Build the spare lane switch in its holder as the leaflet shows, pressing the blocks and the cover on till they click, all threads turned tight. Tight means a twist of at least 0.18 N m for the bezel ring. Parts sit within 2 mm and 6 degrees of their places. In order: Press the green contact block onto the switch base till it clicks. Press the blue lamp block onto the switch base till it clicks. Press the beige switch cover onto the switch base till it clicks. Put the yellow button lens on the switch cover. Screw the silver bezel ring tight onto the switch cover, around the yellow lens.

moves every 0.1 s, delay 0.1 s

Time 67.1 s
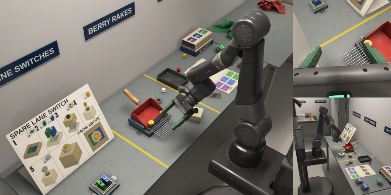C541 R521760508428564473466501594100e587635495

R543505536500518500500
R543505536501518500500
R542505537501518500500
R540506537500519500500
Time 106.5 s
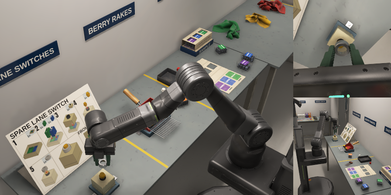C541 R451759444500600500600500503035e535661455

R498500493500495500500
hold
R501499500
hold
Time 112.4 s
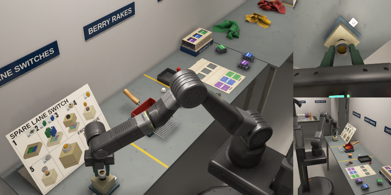C541 R450771442501600498600499509035e530666452

R501504500
hold
hold
R500503500
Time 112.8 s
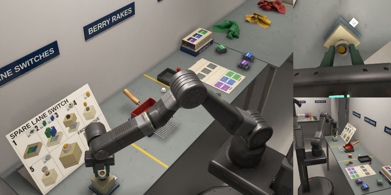C541 R450772442500600498600500509035e530667452

R498502500
R499502499
R502500498
R504500498
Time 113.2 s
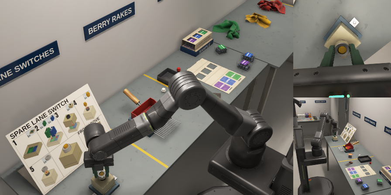C541 R450773441501600498600499509035e529668452

R505500499
R504499501
R503498503
R501499504
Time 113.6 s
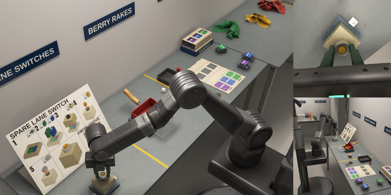C541 R451773441501600498600500509035e530667452

R500499504
R499499502
R498499501
R498499499
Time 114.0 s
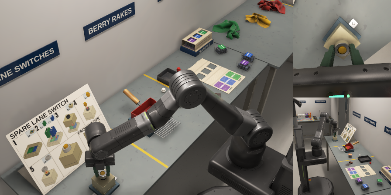C541 R450773442501600498600499509035e530667452

R499499498500500500500
R501499499
R503500500
R503500500
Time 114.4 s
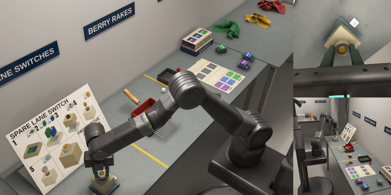C541 R450773442501600498600499509035e529667452

R502501500
hold
hold
hold
R501501500
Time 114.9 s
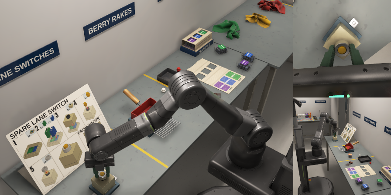C541 R450773442501600498600499509035e529667452

R501503500500504500500
R501502500500524499500
R501500500500545499500
R501500501500555499500
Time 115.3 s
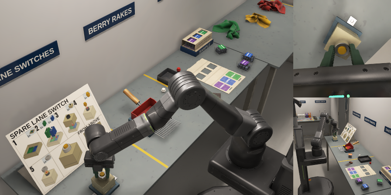C541 R450774442501600498599499484035e529668452

R501500501500556498500
R502500501500557498500
R502501500500557498500
R502501500500557498500
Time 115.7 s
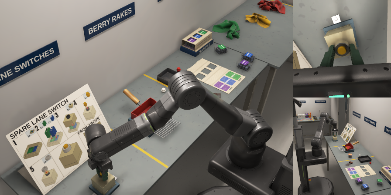C541 R450774442500600498553498415035e529667452

R501501500500557498500
R501501500500556498500
R501501500499556498500
R502501500499557499500
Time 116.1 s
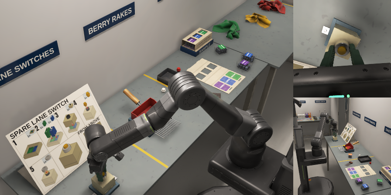C541 R450774442501600498470499405035e529668452

R502500501500555499500
R501500501500541499500
R501500501500526499500
R501500500500520500500
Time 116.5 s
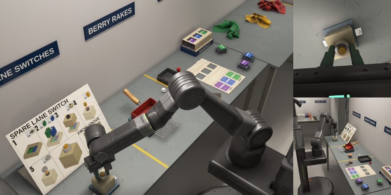C541 R450774442501600498416500446035e529668452

R501500500500519500500
R501500500500519499500
R501500501500521499500
R501500501500534499500
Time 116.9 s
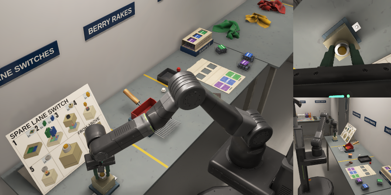C541 R450774442501600498404500473035e529668452

R502500500500549499500
R502500500500555498500
R502500500500556498500
R502500500500557498500
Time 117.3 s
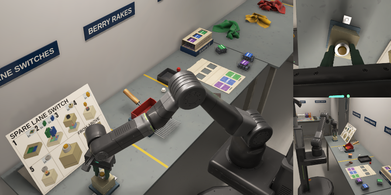C541 R450774442500600498410501544035e529667452

R502501500500553498512
R502501500500533498500
hold
R502501500499502499500
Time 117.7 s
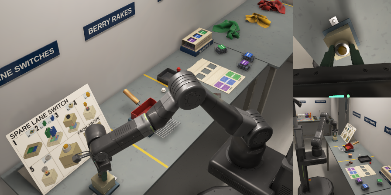C541 R450774442501600498452502588035e529668452

hold
hold
R501498500500496500500
R501498500500476501500
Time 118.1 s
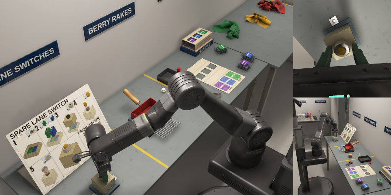C541 R451775442501600497452503588047e529668452

R501499500499456502500
R501499501499447502500
R501499501500446501500
R500498500500445501500
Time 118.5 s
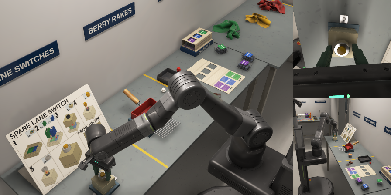C541 R450775442501600497409502541047e529668452

R500499500499445501500
R501499500499446501500
R501499500499446502500
R501499500499445502500
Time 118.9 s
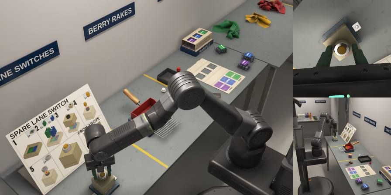C541 R450775442501600498408500461047e529668452

R501499500500445501500
R501499500500445501500
R501499500499445502500
R501498500499446502500
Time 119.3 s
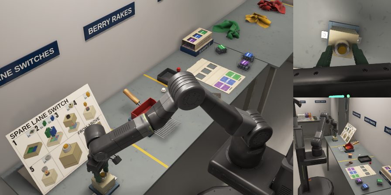C541 R450775442501600498468498405047e529668452

R501498500500446501500
R501499500500445501500
R502500500499445502500
R502499500499445502500
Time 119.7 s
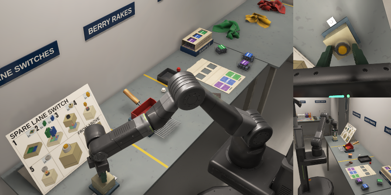C541 R450774442501600498548497412047e529668452

R501498500500445501500
R501499500500446501500
R502499500499446502500
R502499500499445502500
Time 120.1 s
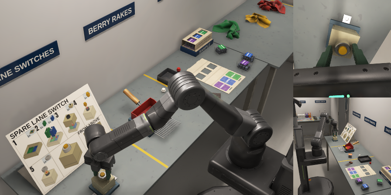C541 R450774442501600498597498476047e529668452

R501498500500445502500
R501499500500445501500
R501499501499447501500
R501499501499457501500
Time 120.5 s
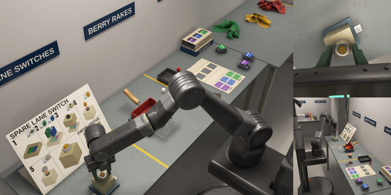C541 R450774442501600498583500556047e529668452

R501499500500469501500
R502499500500484501500
R502499500500495501500
hold
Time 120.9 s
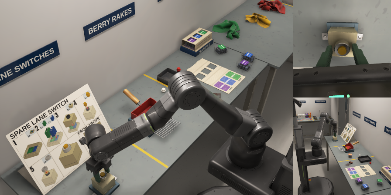C541 R451774442501600498556501583047e529668452

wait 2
R501500500500500500460
R501500500500500500460
R501499500500500500460
R501499500500500500462
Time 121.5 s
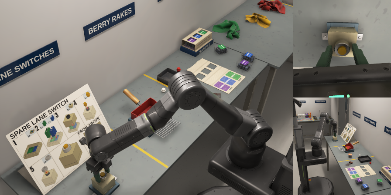C541 R451774442501600498555501583039e529667452

R501499500500504500500
R502499500500524499500
R502499500500546499500
R502499500500555499500
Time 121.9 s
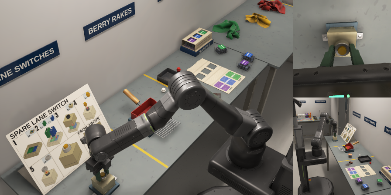C541 R450774442501600498568501574035e529668452

R502499500500557498500
R502499500501557498500
R502499500501557497500
R502499500500557497500
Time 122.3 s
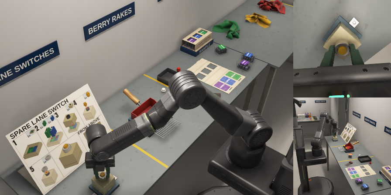C541 R450774441500600497600500498035e529667452

R502499500500557498500
R502500500500557497500
R502500500500554497500
R502500500499541498500
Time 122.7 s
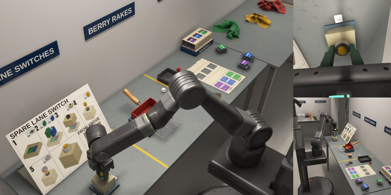C541 R450774442500600498563499422035e529667452

R502499499499527499500
R502499499499521499500
R502499499499519498500
R502499499499518499500
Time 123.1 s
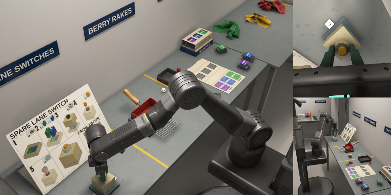C541 R450774442500600498519498402035e529667452

R502499499499521499500
R502499499499535499500
R502499499499547498500
R502499499499539499500
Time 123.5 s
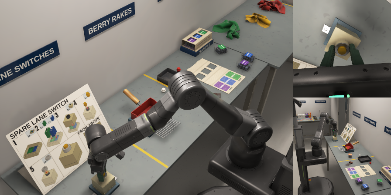C541 R450774442500600498480499402035e529667452

R502499499499526499500
R502499499499520499500
R501499499500519499500
R501499499500519499500
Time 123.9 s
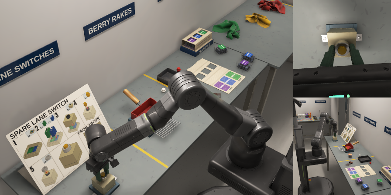C541 R451774442501600498438499422035e529667452

R502499500500521500500
R502499500500535500500
R502499500500549499500
R502499500500555498500
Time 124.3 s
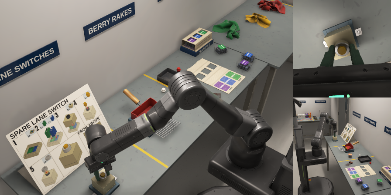C541 R450774441500600498412499452035e529667452

R502499500500557498500
R502499500500557498500
R502499500500557498500
R502499500500557498500
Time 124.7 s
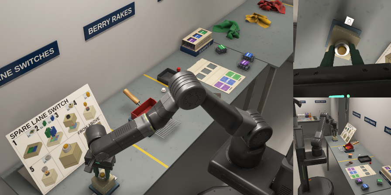C541 R450774442500600498406501534035e529667452

R502499500500553498513
R502499500500533498500
R502499499499512498500
R502499499499502499500
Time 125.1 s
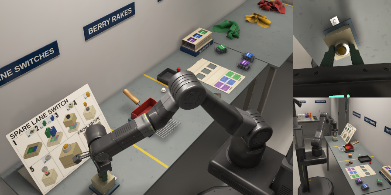C541 R450774442500600498451502587035e529667452

hold
hold
R501499501500496500500
R501499501500477501500
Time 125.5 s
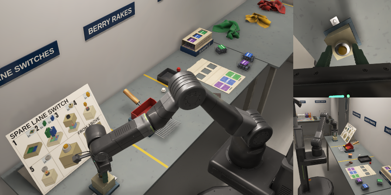C541 R451774441501600497452503588048e529667452

R501499500500456501500
R501499500499447501500
R501500500499446501500
R501499501499446502500
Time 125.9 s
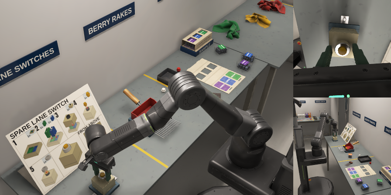C541 R451775441501600497409502541048e529668452

R501499500499445502500
R502499500500445501500
R501499500500445501500
R501499500499445502500
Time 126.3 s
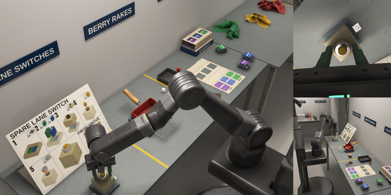C541 R451775441501600498408500460048e529668452

R501499501499446502500
R501499501500446501500
R501499500500448501500
R501499500499460501500
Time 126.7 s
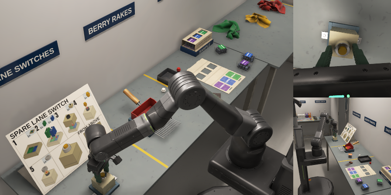C541 R451775442501600498467498406048e529668452

R502499500499474501500
R501499500500481501500
R501499500500482501500
R501499500500482500500
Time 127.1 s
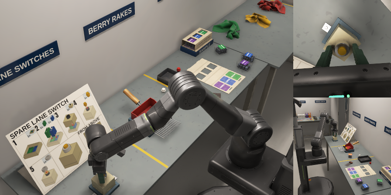C541 R451775441501600497507497400048e529668452

R501499500500480500500
R501499500500467501500
R501499501499453502500
R501499501499447502500
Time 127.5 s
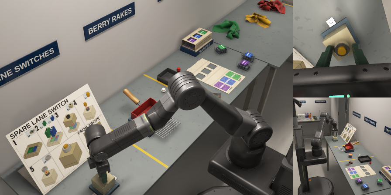C541 R451775441501600498548497413048e529668452

R501499500500448501500
R502499500500461501500
R502499500500475501500
R501499500500481501500
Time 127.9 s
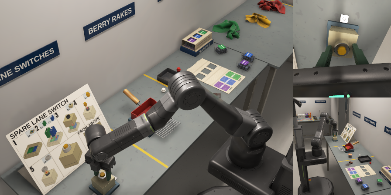C541 R451775441501600498592498461048e529668452

R501499500500482501500
R501499500499482500500
R501499500499479500500
R501500501500467501500
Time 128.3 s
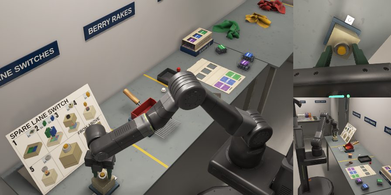C541 R451774441501600497599498489048e529668452

R501499501500453502500
R501499500499447502500
R501499500499448501460
R501499500500457501460
